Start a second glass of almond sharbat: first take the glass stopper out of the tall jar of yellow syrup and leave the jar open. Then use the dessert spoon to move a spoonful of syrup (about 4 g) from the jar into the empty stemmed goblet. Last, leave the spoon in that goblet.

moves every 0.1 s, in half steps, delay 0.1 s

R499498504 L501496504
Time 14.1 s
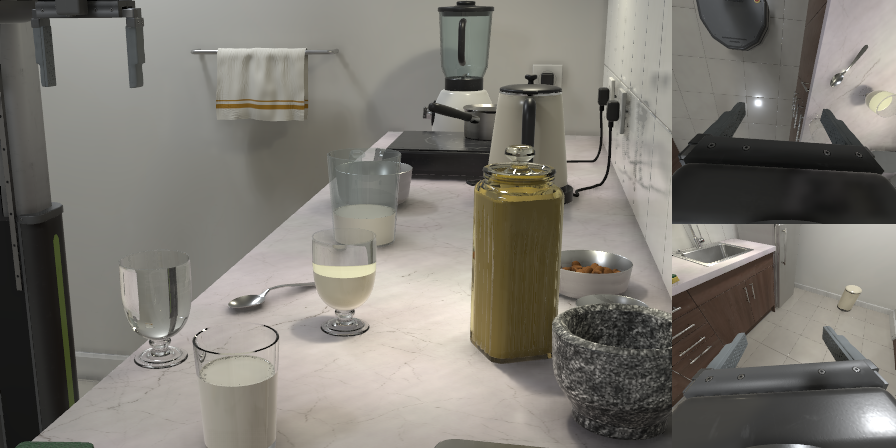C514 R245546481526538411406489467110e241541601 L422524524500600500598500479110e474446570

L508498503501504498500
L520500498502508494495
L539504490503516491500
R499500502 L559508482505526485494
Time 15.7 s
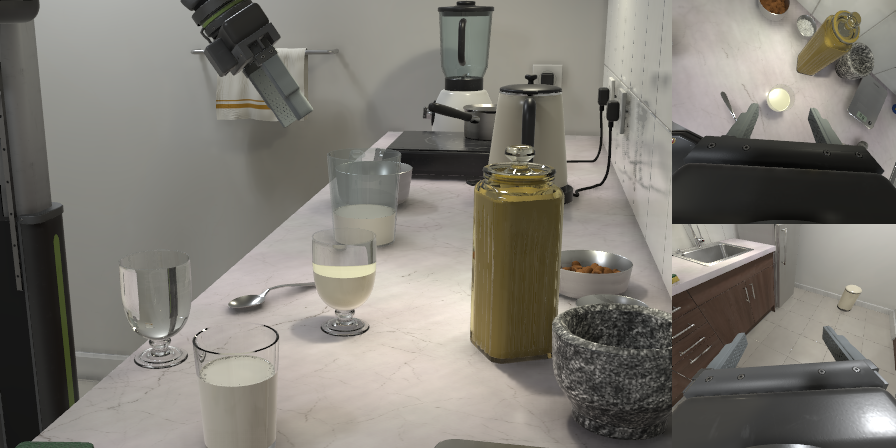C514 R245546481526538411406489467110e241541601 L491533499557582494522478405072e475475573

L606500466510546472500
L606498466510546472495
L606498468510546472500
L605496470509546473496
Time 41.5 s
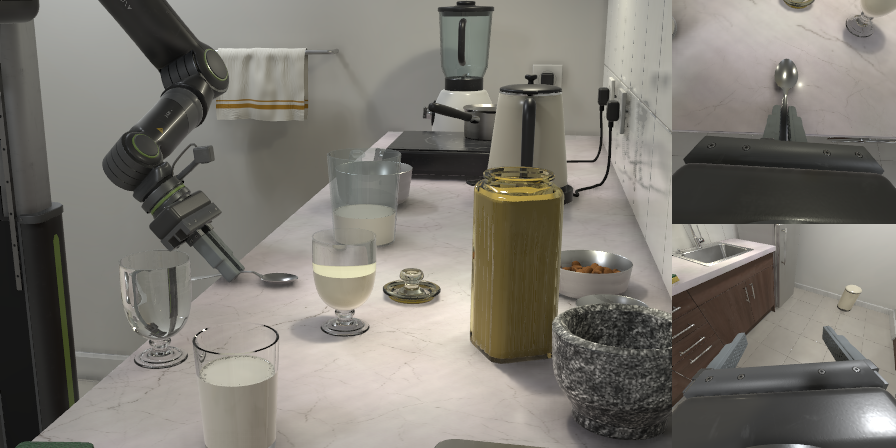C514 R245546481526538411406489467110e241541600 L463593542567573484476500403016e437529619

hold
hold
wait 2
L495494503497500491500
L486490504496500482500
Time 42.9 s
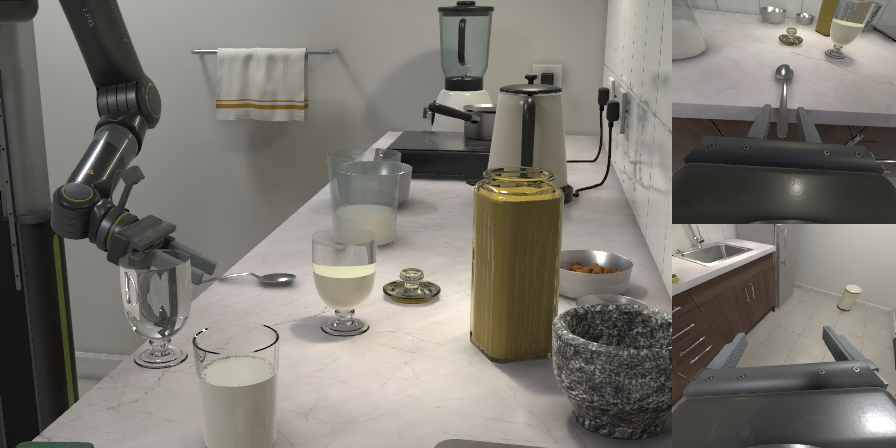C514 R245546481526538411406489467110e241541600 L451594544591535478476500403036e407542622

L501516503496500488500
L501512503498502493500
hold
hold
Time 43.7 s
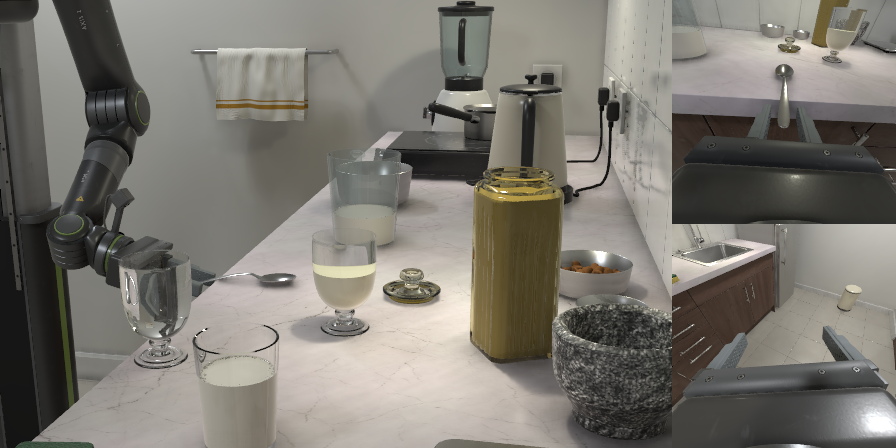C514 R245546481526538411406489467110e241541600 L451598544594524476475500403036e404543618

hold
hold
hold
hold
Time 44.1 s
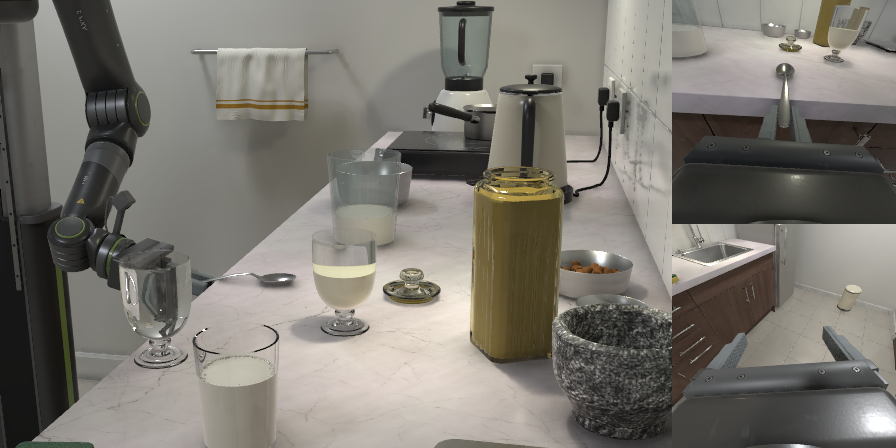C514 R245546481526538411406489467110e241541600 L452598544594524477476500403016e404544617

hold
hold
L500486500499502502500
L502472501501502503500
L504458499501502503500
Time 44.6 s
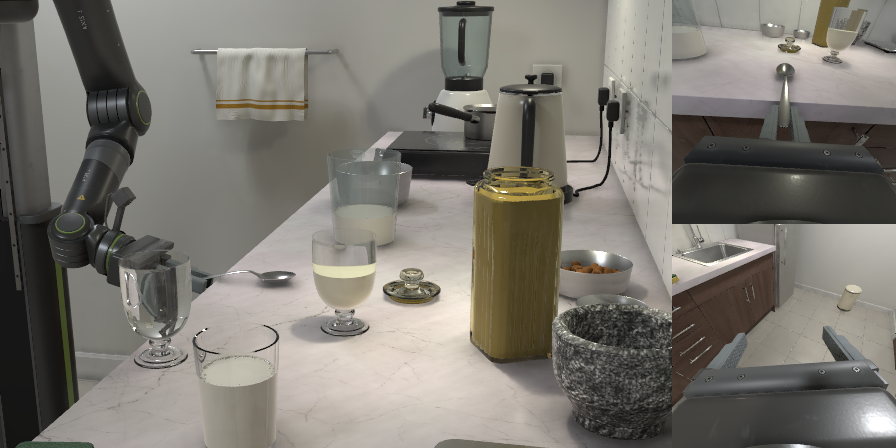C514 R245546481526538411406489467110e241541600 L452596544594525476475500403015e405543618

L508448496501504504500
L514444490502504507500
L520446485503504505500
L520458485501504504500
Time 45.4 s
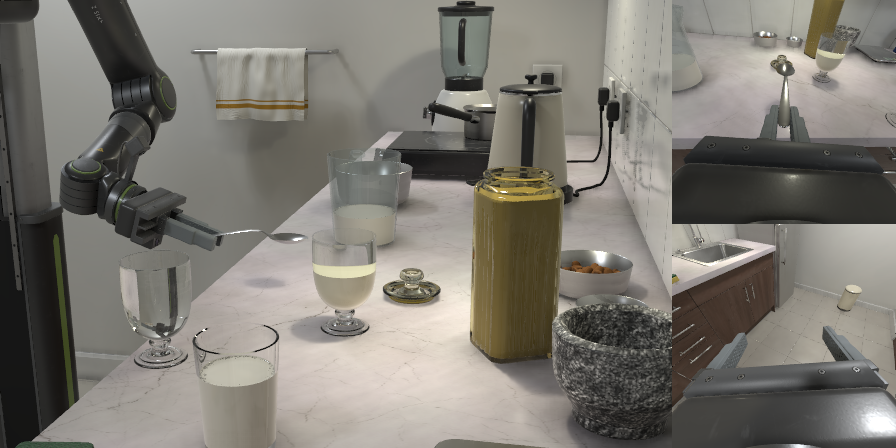C514 R245546481526538411406489467110e241541600 L457580540591531473472500404015e414539624

hold
L510486495500502500500
L522472484
L538458475499502502500
L550442464499504502500
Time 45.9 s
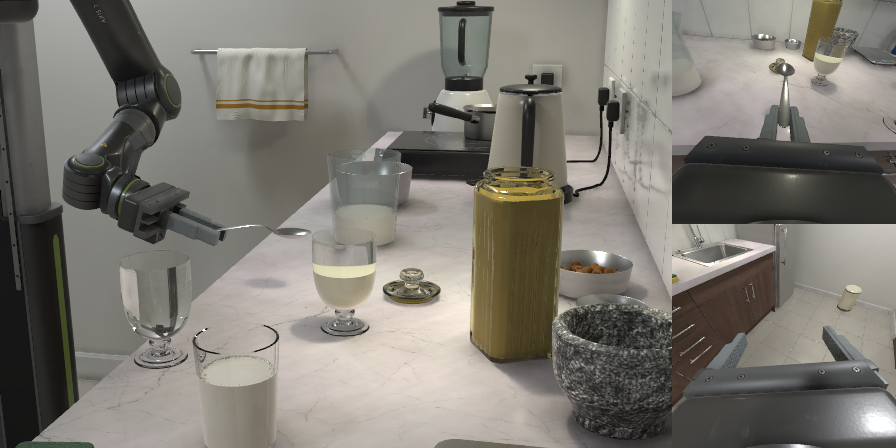C514 R245546481526538411406489467110e241541600 L459577539591531472471500404015e418538623

L556432458
L559428454500504500500
L562428453
L564430454502504501500
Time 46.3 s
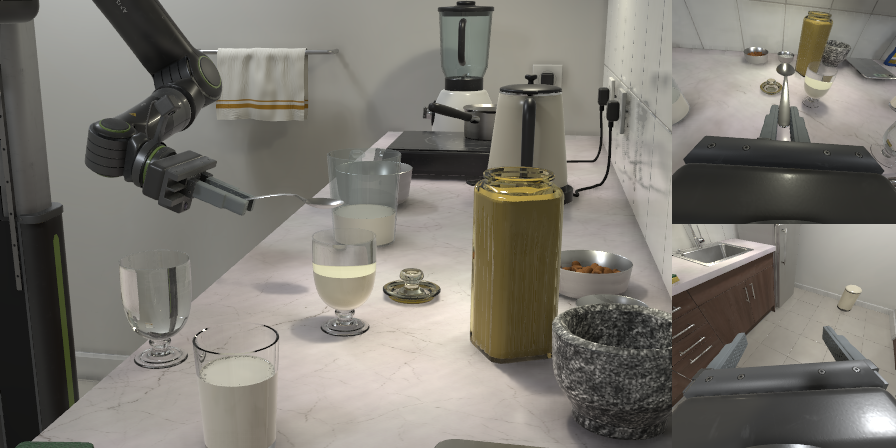C514 R245546481526538411406489467110e241541600 L471563530590532470468500405015e438530616

L565434452
L568442449500504500500
L571450446500504500500
L573458446500504500500
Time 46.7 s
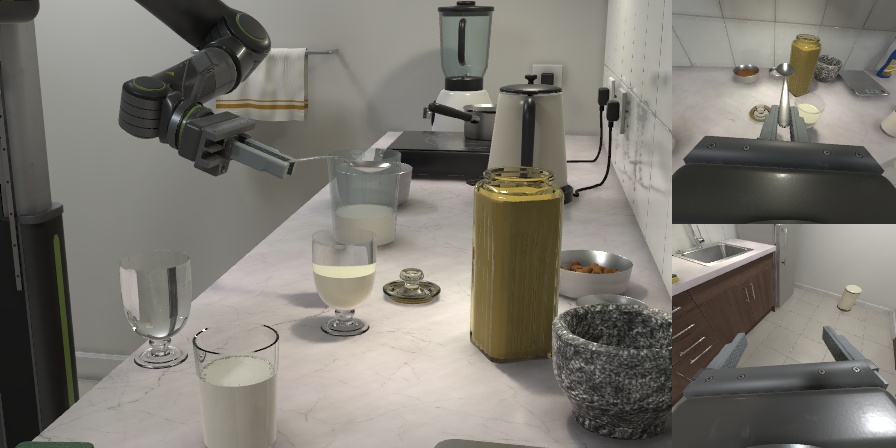C514 R245546481526538411406489467110e241541600 L486549518589533467465500406015e459514604

L573468444500504500500
L573478444499504502500
L573486444499504502500
L573494444
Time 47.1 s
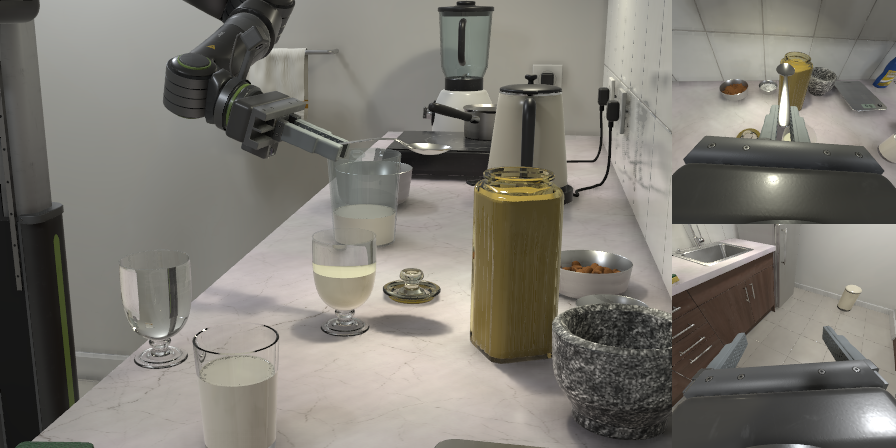C514 R245546481526538411406489467110e241541600 L503543505587534465463500407015e468501593

L571500446500504500500
L565502452
L547502465500504500500
L528502478
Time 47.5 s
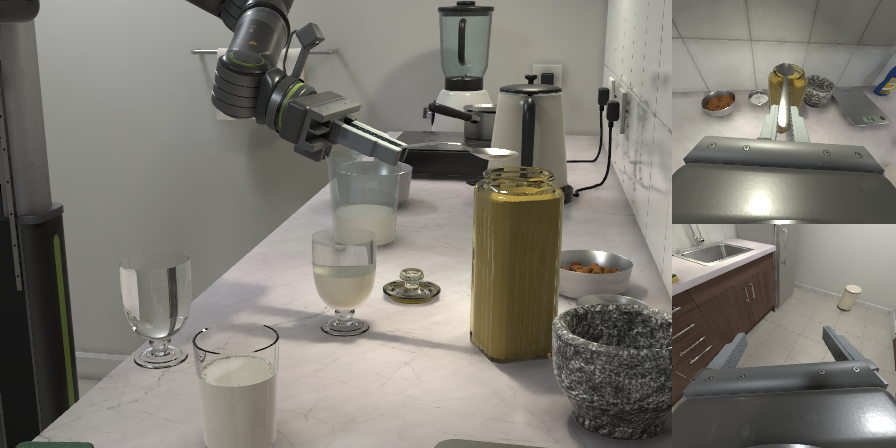C514 R245546481526538411406489467110e241541600 L520542493587534463461500408015e468500583

L511500491
hold
hold
hold
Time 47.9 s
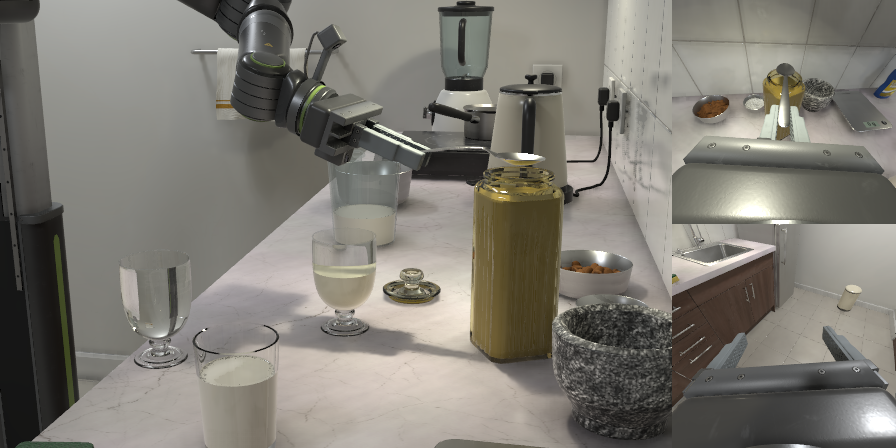C514 R245546481526538411406489467110e241541601 L524543490586534462460500408015e467501580

L499498504
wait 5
L497496503
hold
L497496503
hold
hold
L499498504503500505500
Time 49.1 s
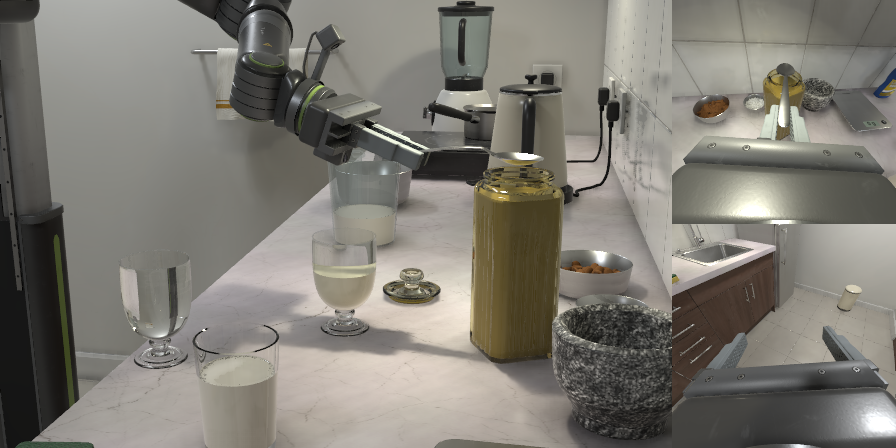C514 R245546481526538411406489467110e241541601 L524543490586534462460500408015e467501580

L499496502504500512500
L500496500508500520500
L502494501511500525500
L504490501512500527500
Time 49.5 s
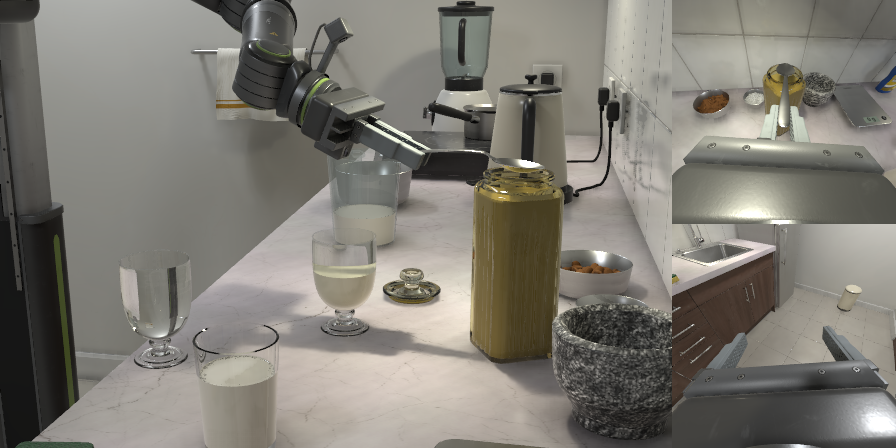C514 R245546481526538411406489467110e241541601 L524543490583543464460500408015e469497579

L506488500513500530500
L507486498515500532500
L509486499515500530500
L511490497513500530500
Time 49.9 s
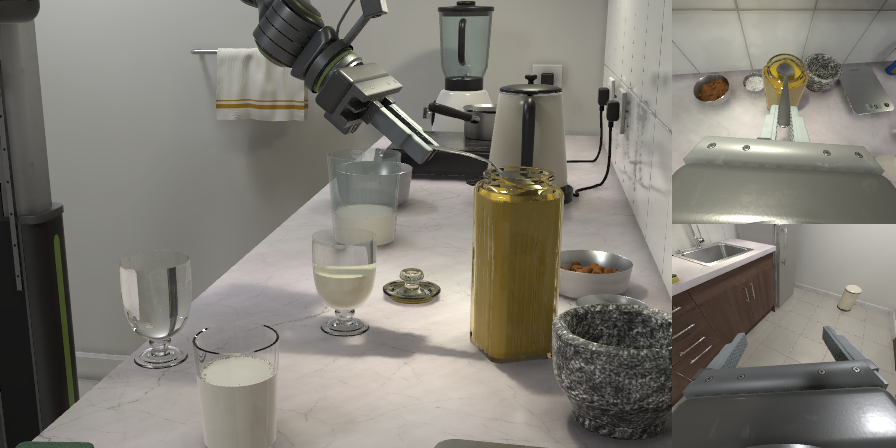C514 R245546481526538411406489467110e241541601 L526541489568567470460500408015e473485574

L515496494510500527500
L514498496508500520500
L509500499506500513500
hold
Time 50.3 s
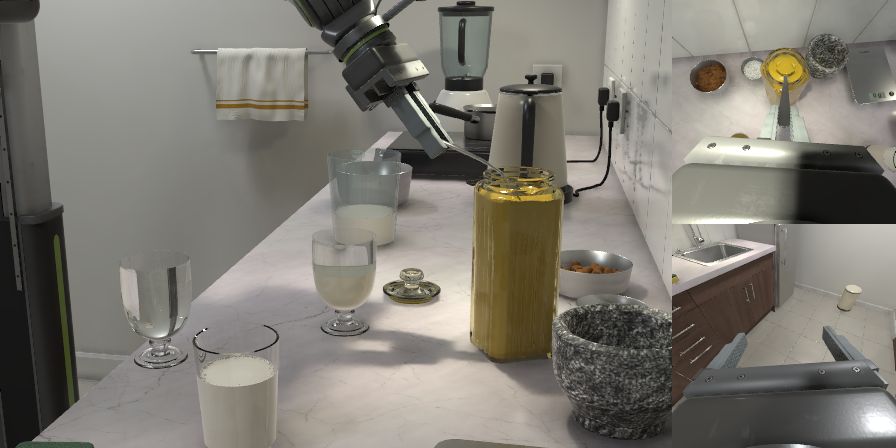C514 R245546481526538411406489467110e241541601 L529540487556579475460500409015e472484569

hold
hold
L496498505499500497500
L491502508491500482500
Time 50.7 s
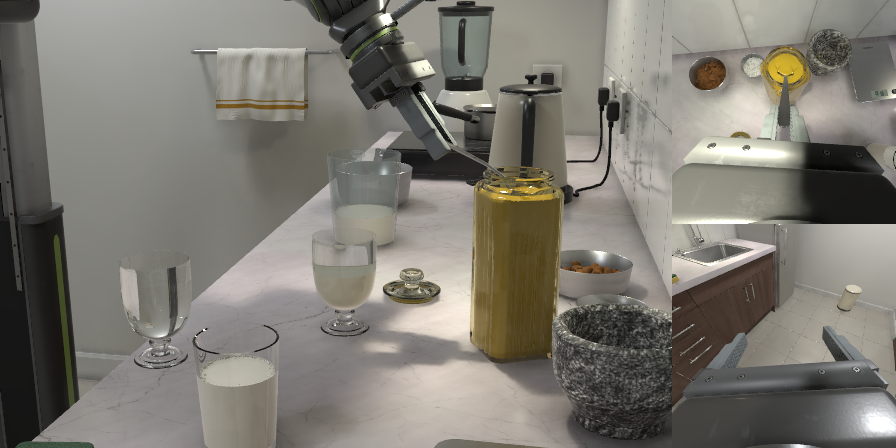C514 R245546481526538411406489467110e241541601 L530540487554581476460500409015e471484567

L482508511484500465500
L476514515478500453500
L477516513475500447500
L482512509479502455500
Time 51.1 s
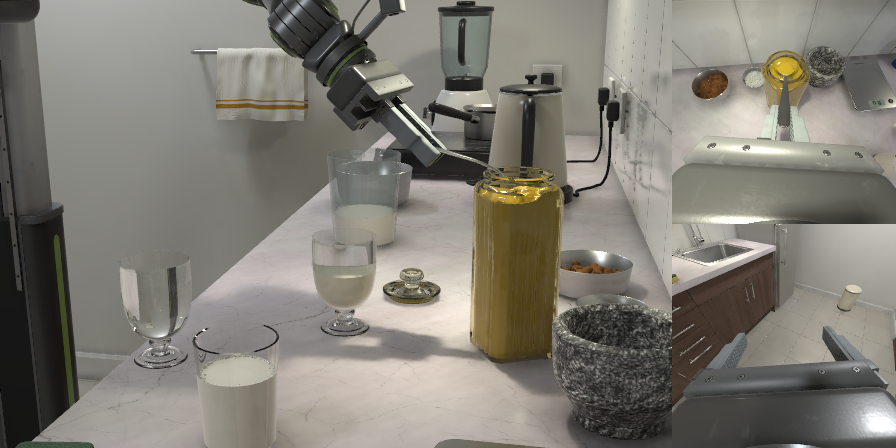C514 R245546481526538411406489467110e241541601 L527543489571563469460501408015e472489575

L488504504484500465500
L493494502489500477500
L497488503492500485500
L499488504
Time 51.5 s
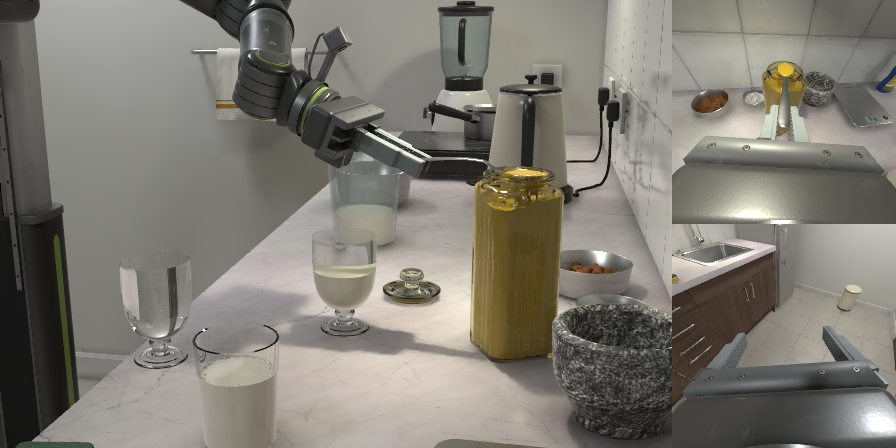C514 R245546481526538411406489467110e241541601 L524544489585537462459500409015e467502580

hold
hold
hold
hold
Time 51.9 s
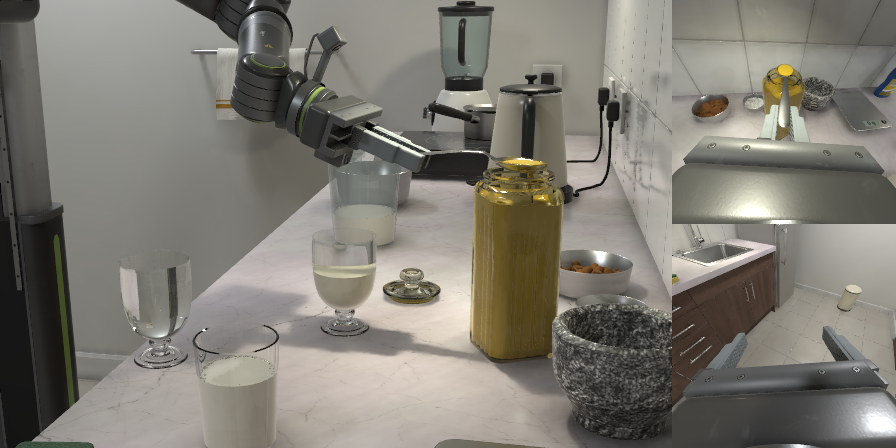C514 R245546481526538411406489467110e241541601 L524543489586535462460500409015e467502580

hold
hold
hold
hold
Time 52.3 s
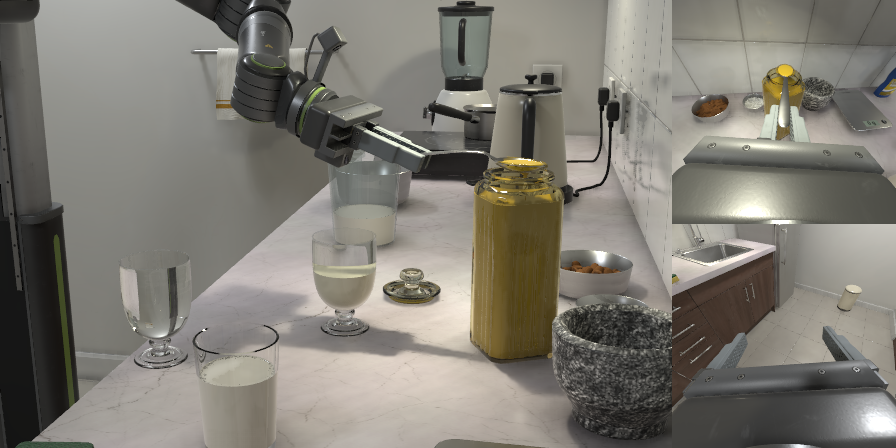C514 R245546481526538411406489467110e241541601 L524543489586535462460500409015e467502580

hold
hold
hold
hold
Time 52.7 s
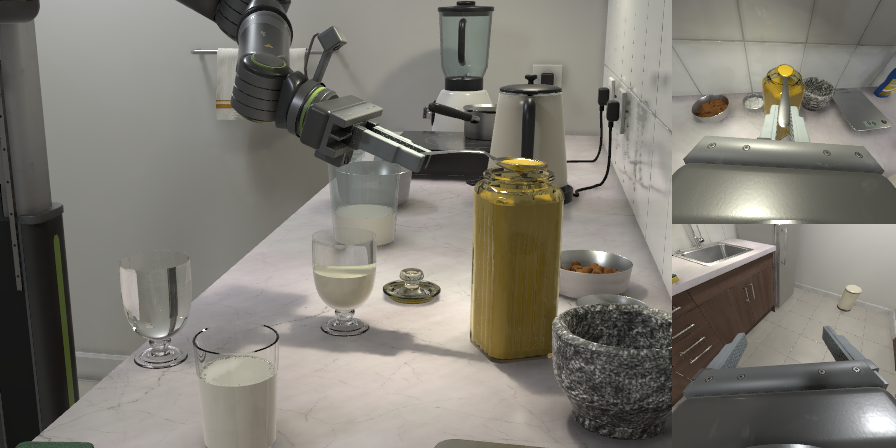C514 R245546481526538411406489467110e241541601 L524543489586535462460500409015e467502580

hold
hold
hold
hold
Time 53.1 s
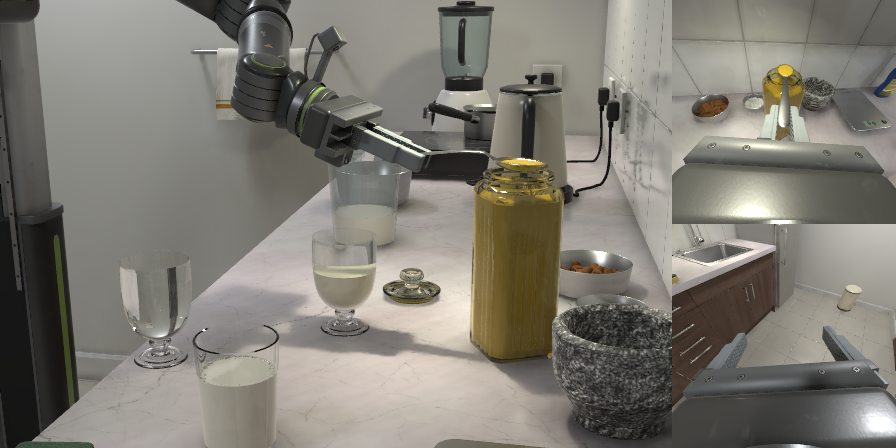C514 R245546481526538411406489467110e241541601 L524543489586535462460500409015e467502580

hold
hold
hold
L488494504499504497500
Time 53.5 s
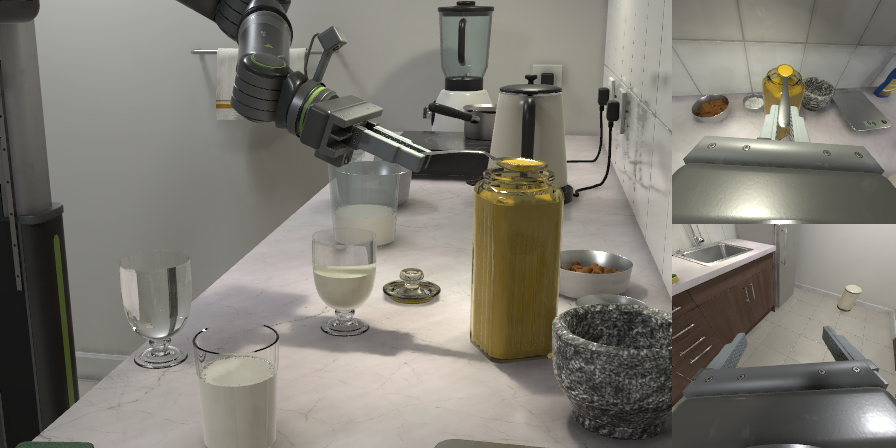C514 R245546481526538411406489467110e241541601 L524543489586535462460500409015e467502580

L477492507497506497500
L463490509499508497500
L453490508499512497500
L441494508499516497500
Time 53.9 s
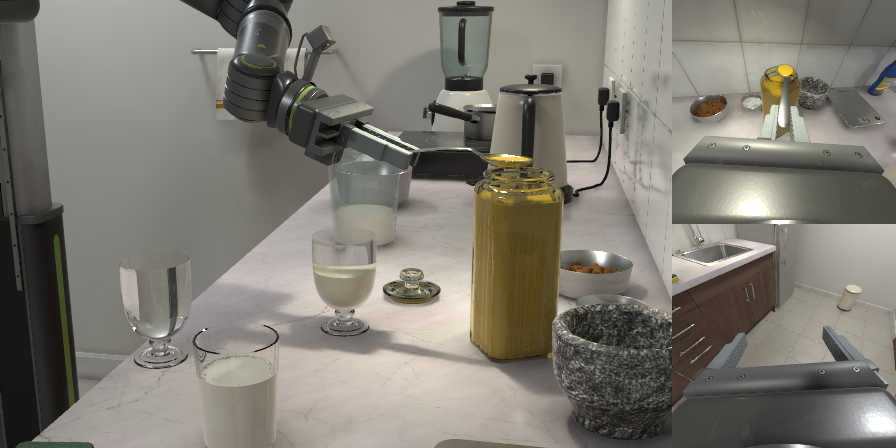C514 R245546481526538411406489467110e241541601 L518542490584533457455500411015e468500584

L434498509499518497500
L427498509500518500500
L425500509500518500500
L425502509500518500500
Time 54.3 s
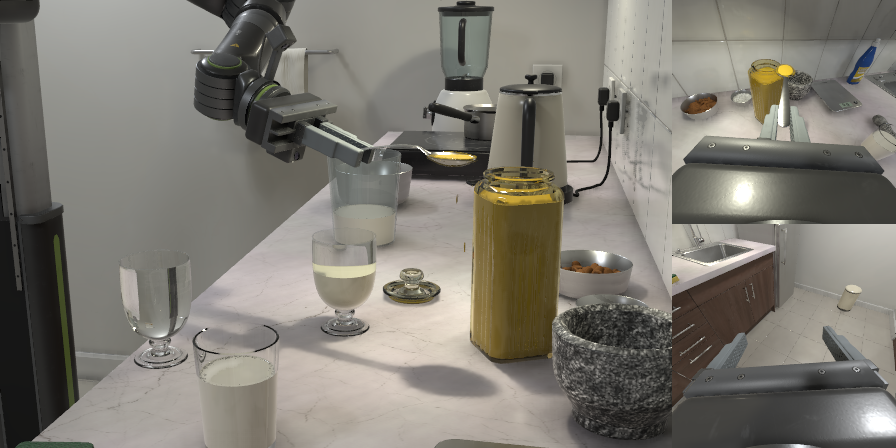C514 R245546481526538411406489467110e241541601 L505542491579532448445500417015e468500589

L427508509500518500500
L427512509500520500500
L427514509498520499500
L427516511498518499500
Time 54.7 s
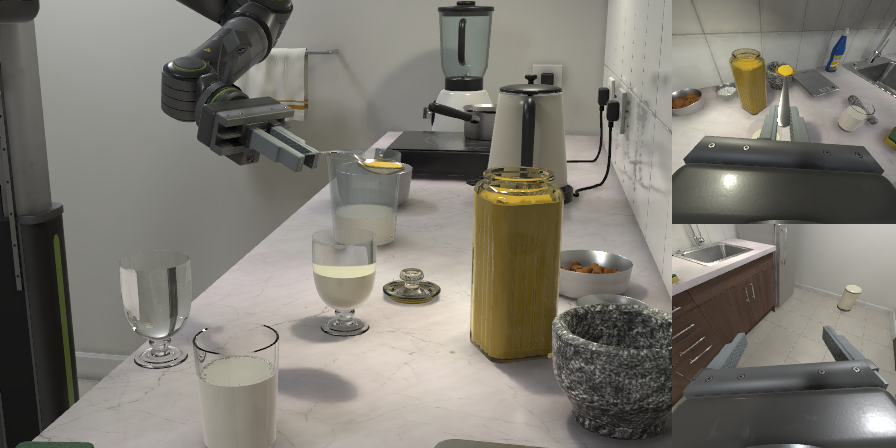C514 R245546481526538411406489467110e241541600 L489544493571532437433500425015e466504595

L427520511500518500500
L429522510500518500500
L430522508500518500500
L429524510500518500500
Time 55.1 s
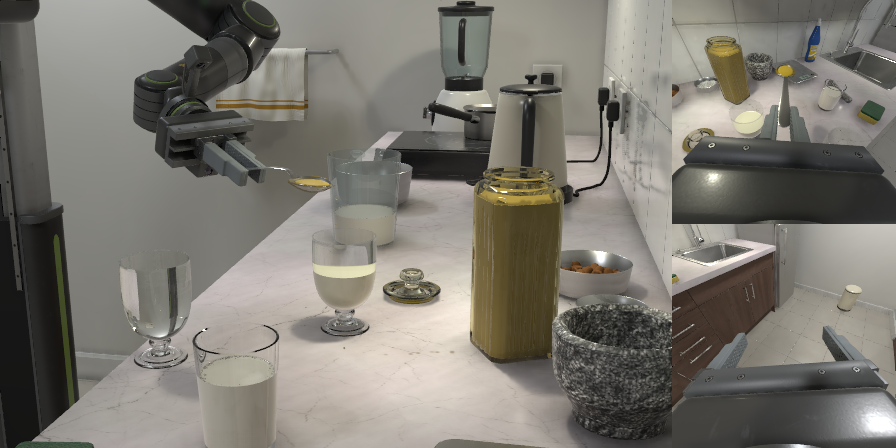C514 R245546481526538411406489467110e241541600 L473549494561532428424500435015e460513602

L429526510500518500500
L431526511500518500500
L431526511500518500500
L433526511500518500500
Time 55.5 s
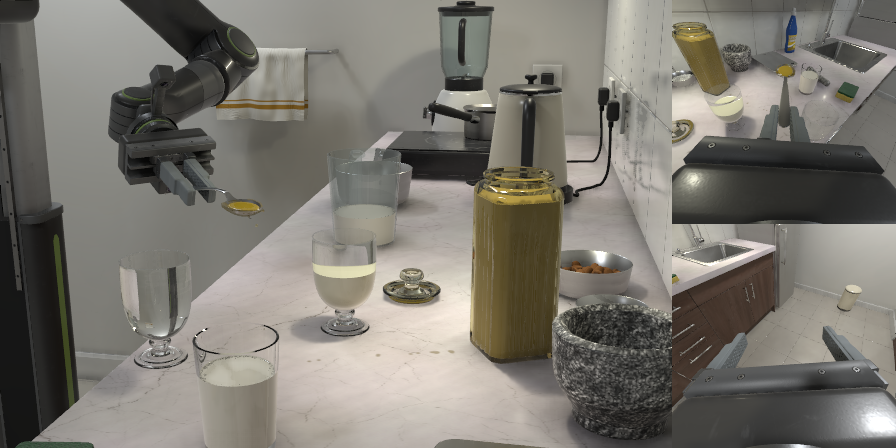C514 R245546481526538411406489467110e241541600 L458555496551532420416500446015e450522609

L437526511500516500500
L447522508499514502500
L458518507499510502500
L468512506500508500500
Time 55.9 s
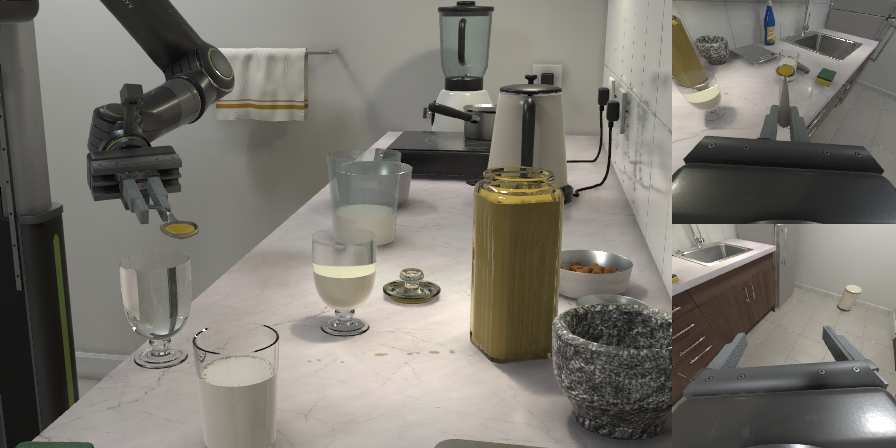C514 R245546481526538411406489467110e241541600 L444561497541532415410500457015e440530614

L477508505498506499500
hold
L497500503
hold
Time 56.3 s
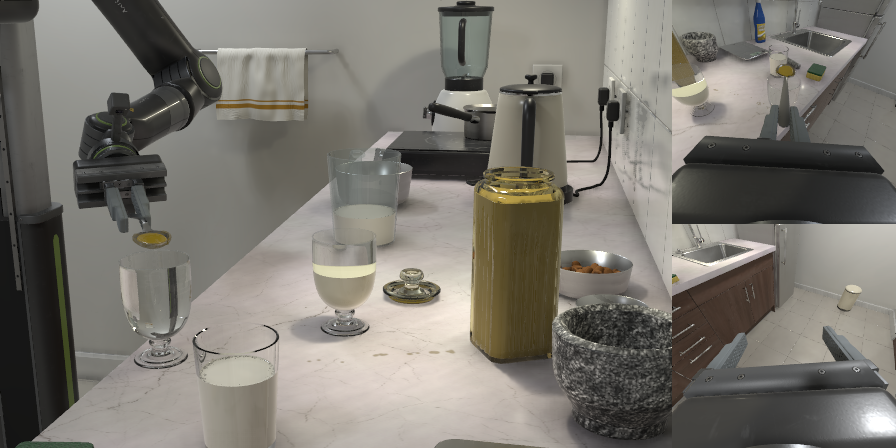C514 R245546481526538411406489467110e241541600 L439563498537532413408500461015e435532616

hold
hold
hold
L501498503
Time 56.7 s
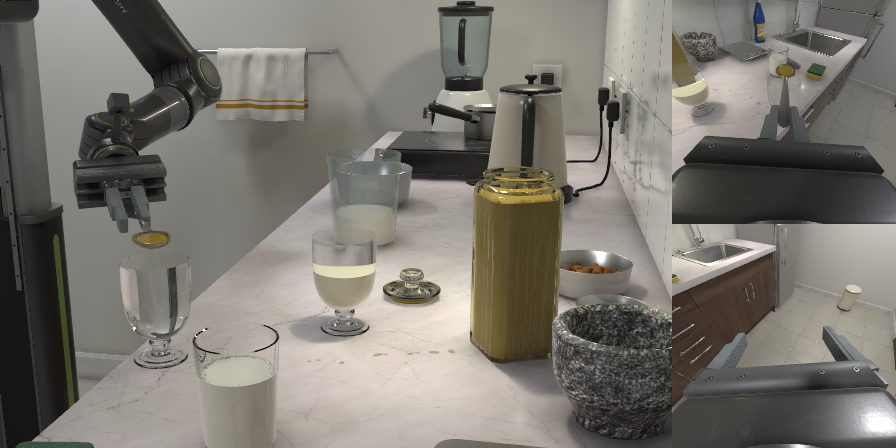C514 R245546481526538411406489467110e241541600 L439563498537532413408500461015e435532616

L502500501
hold
hold
L501498503
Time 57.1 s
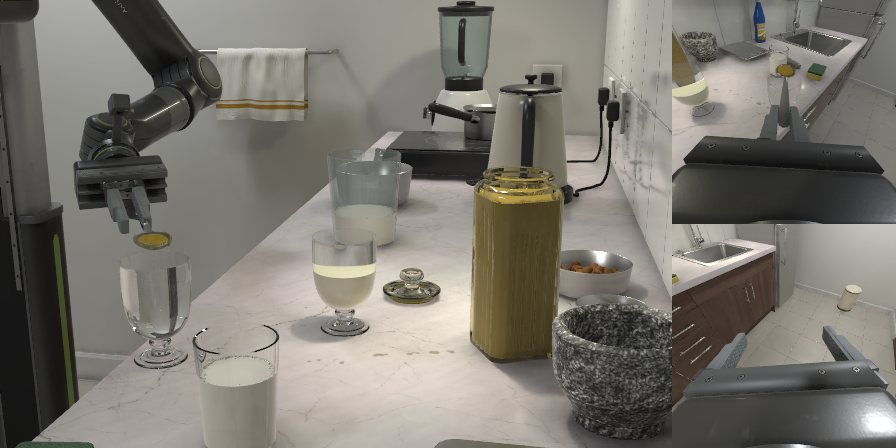C514 R245546481526538411406489467110e241541600 L439563498537532413408500461015e435532616

hold
hold
hold
hold
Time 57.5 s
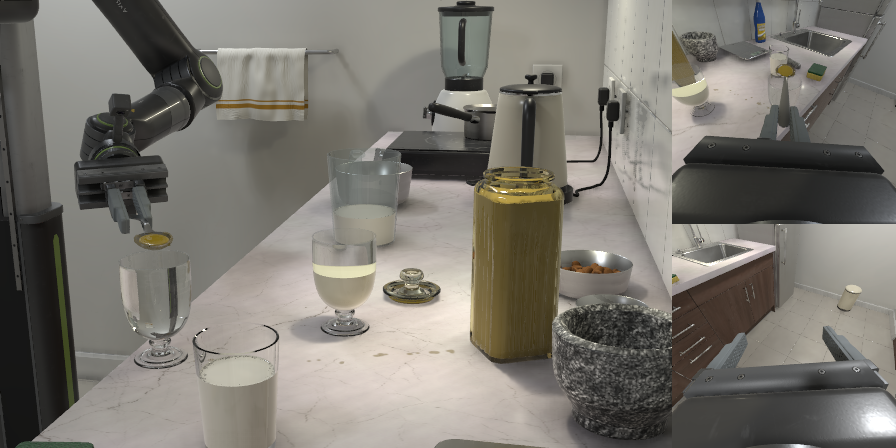C514 R245546481526538411406489467110e241541600 L439563498537532413408500461015e435532616

hold
hold
hold
hold
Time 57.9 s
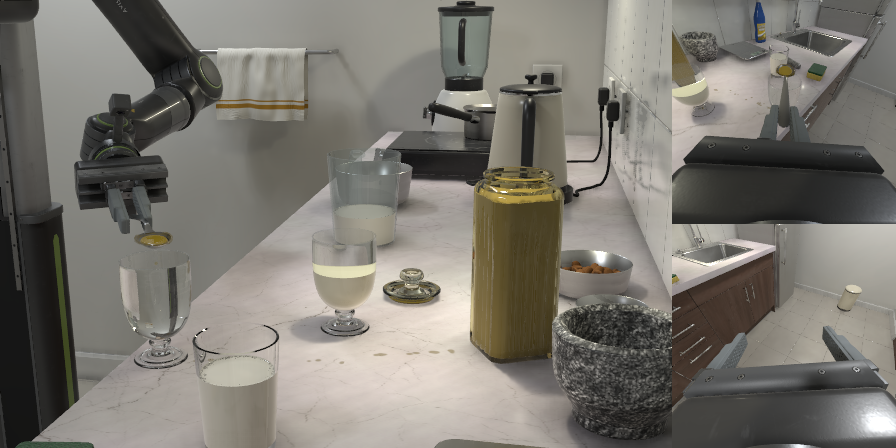C514 R245546481526538411406489467110e241541600 L439563498537532413408500461015e435532616

L499498504506500502500
L498498506513500504500
L499494504520500509500
L499492502528500511500
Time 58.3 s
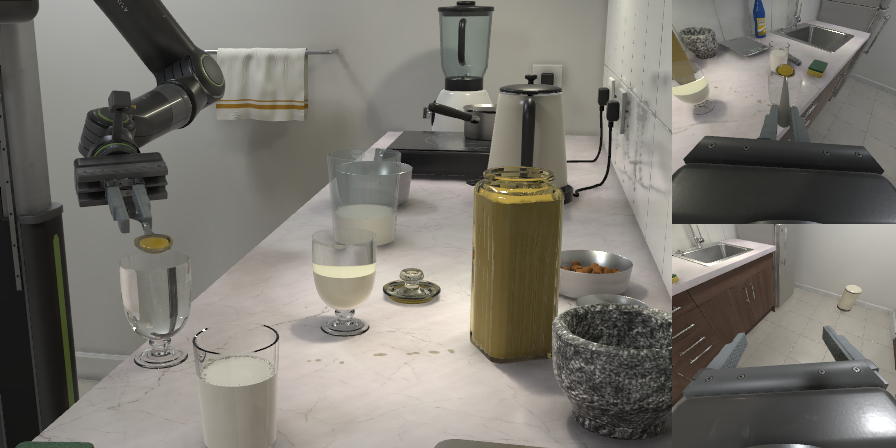C514 R245546481526538411406489467110e241541600 L439563498537537415408500461015e437531615

L501490498532500513500
L502486494533500515500
L504484493533500515500
L503484492534502513500
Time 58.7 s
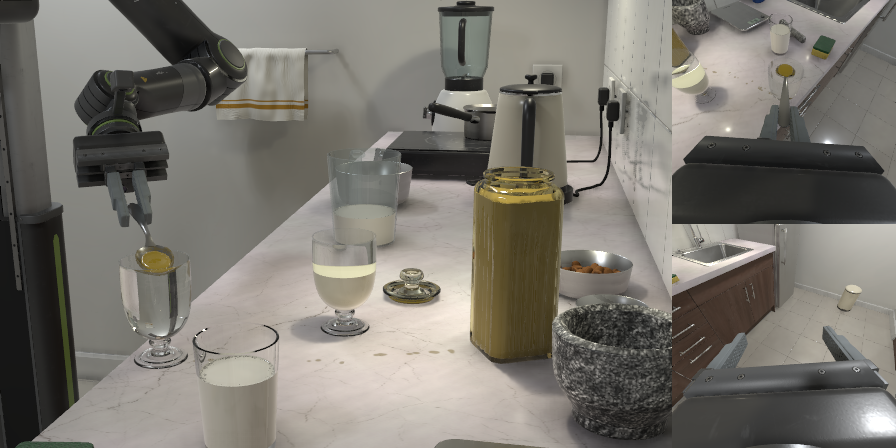C514 R245546481526538411406489467110e241541600 L440561497532559426408500460015e449525606

L503486492534500513500
L503488491534500513500
L504492487533500515500
L506494487533500515500
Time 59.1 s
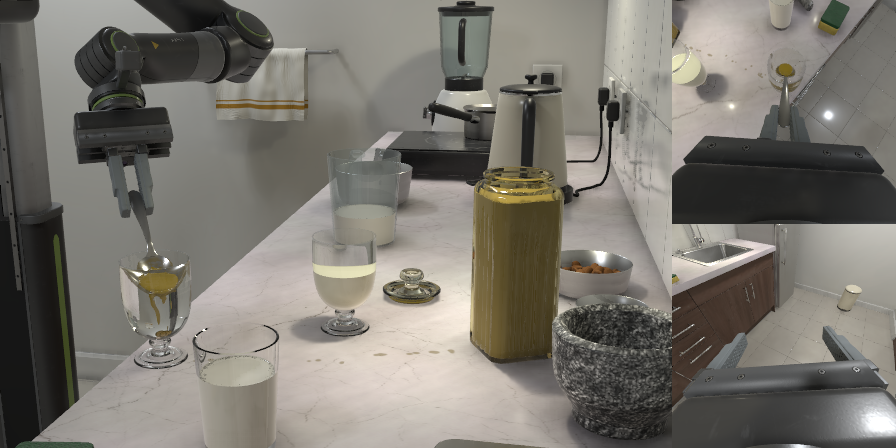C514 R245546481526538411406489467110e241541600 L441558495524579443408500461015e460514592

L507496485534500513500
L506498483534500513500
L505498485532500513500
L504500487526500511500
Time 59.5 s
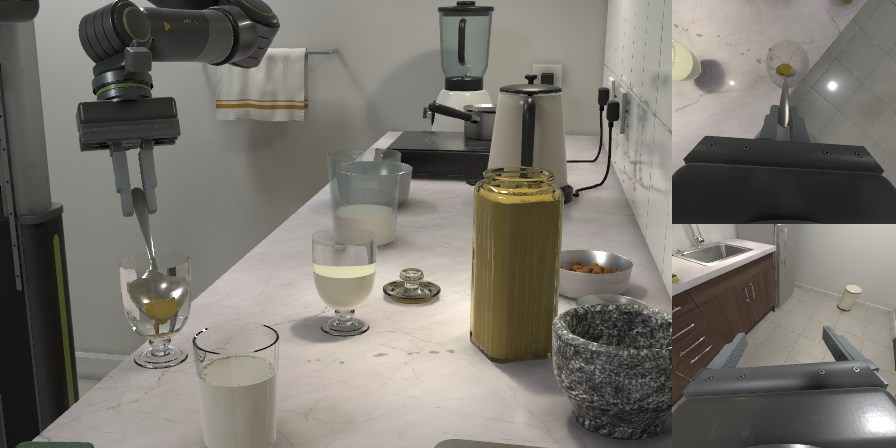C514 R245546481526538411406489467110e241541600 L442558491515593466408500461015e462509578

L503506491516500508500
L503510492509500503500
L501506498
hold
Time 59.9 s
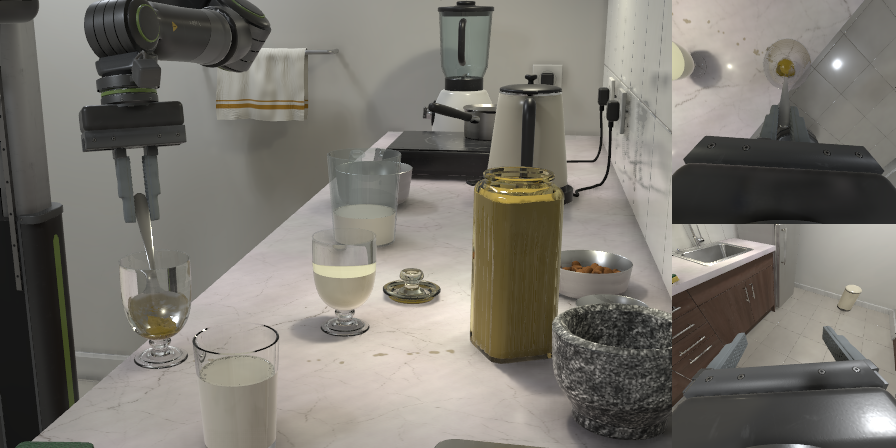C514 R245546481526538411406489467110e241541601 L444560488508598480408500461015e460510569

hold
hold
hold
hold
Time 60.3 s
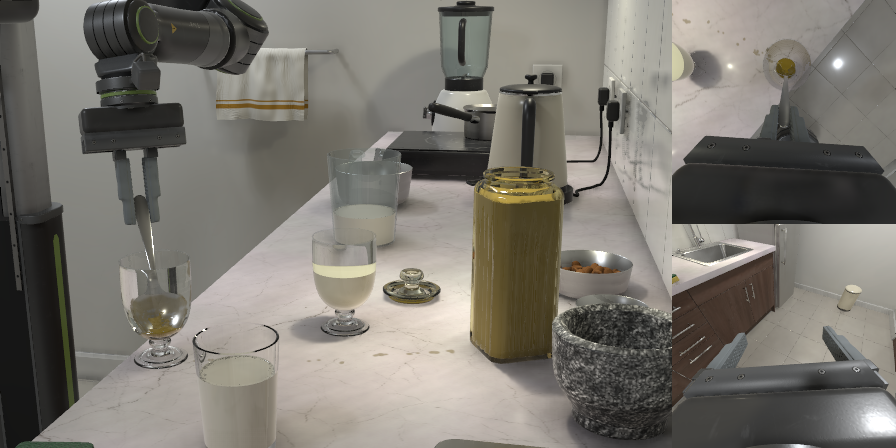C514 R245546481526538411406489467110e241541601 L444560488509598480408500461015e459510569

hold
hold
hold
hold
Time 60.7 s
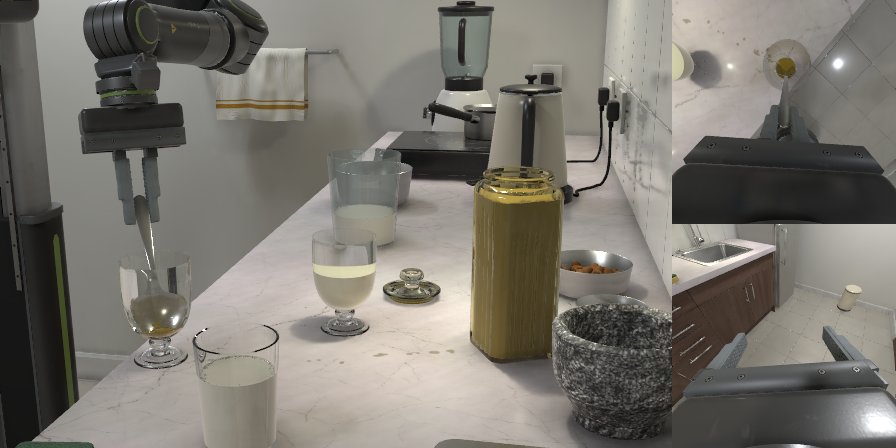C514 R245546481526538411406489467110e241541601 L444560488509598480408500461015e459510569

L499498502501500503515
hold
L499498502500500500500
hold
